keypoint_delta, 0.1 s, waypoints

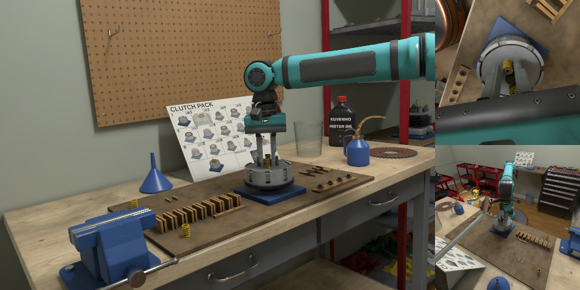R 120 235 990, 0 100 0, -99 0 16, 23. Camera 361, -1 19 98, 100 8 0

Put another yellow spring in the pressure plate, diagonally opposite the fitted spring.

R499501499506501501498501503
